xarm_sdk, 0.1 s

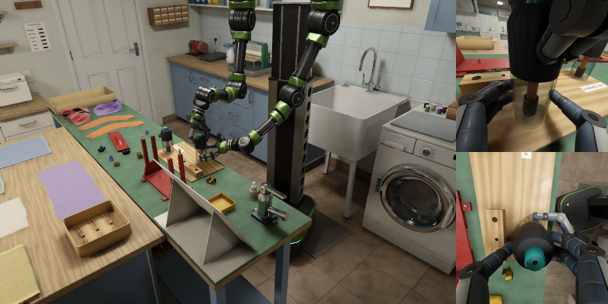R 569 -211 989, -5 1 -100, -97 22 5, 51, tips 0 -34 145, 12 35 147, -12 34 146. L 564 -211 911, 71 -67 -21, -68 -73 0, 52, tips 0 34 145, 12 -35 146, -12 -35 146. Camera 1754 690 1722, -75 -46 -48, -51 86 -4
right.set_servo_cartesian([569.0, -211.2, 989.4, 177.2, -0.1, -102.6])
right.set_gripper_position(343)
right.move_thumb(0.0, -33.6, 144.8)
right.move_index(11.5, 34.9, 146.6)
right.move_middle(-11.5, 34.0, 146.5)
left.set_servo_cartesian([564.4, -210.7, 911.0, 179.3, -77.7, -42.3])
left.set_gripper_position(353)
left.move_thumb(0.0, 34.4, 144.7)
left.move_index(11.5, -34.6, 146.2)
left.move_middle(-11.5, -35.5, 146.3)

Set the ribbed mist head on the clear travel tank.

right.set_servo_cartesian([569.0, -211.4, 987.6, 177.1, -0.1, -106.6])
right.set_gripper_position(243)
right.move_thumb(0.0, -16.6, 141.1)
right.move_index(11.5, 18.9, 143.6)
right.move_middle(-11.5, 19.1, 143.6)
left.set_servo_cartesian([564.5, -210.9, 910.8, 179.2, -77.7, -42.2])
left.set_gripper_position(253)
left.move_thumb(0.0, 8.7, 137.0)
left.move_index(11.5, -11.7, 140.4)
left.move_middle(-11.5, -11.7, 140.4)
